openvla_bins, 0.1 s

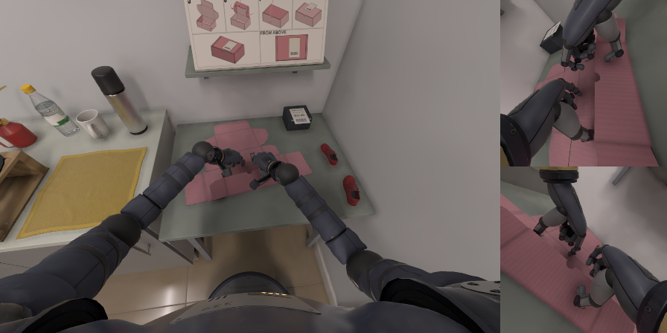R 31 14 783, -12 37 92, -43 -85 29, 28, tips 15 18 106, 16 78 107, 6 44 74, -10 40 66, -22 39 60. L -67 19 805, -1 58 81, -74 54 -39, 55, tips 10 1 123, 13 -95 125, 6 -44 70, -10 -40 62, -21 -39 56. Base. Head -3 54. Camera 673, 0 -60 -80

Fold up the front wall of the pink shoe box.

128 128 128 128 128 128 79 128 128 128 128 128 128 128 128 128 128 128 128 128 128 128 128 128 128 128 128 128 105 128 128 128 128 128 128 128 128 128 128 128 128 128 128 128 128 128 128 128 128
